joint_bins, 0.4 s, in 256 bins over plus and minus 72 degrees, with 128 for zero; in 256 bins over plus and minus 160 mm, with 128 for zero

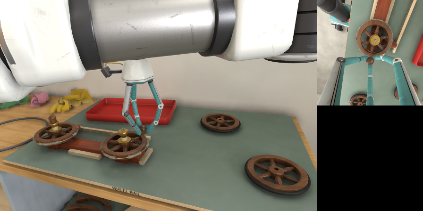R joints 96 66 -93 117 -88 90 -114, 411 -243 122, -1 0 -100, 97 -25 -1, 16, tips 0 -14 199, 12 7 199, -13 7 199. Torso joints 367. Base. Camera -74 -492 415, 86 34 -38, 35 -94 -6

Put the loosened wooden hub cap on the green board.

127 138 122 126 124 122 196 1 128 128 128 128 128 128 128 128 128 125 128 128 128
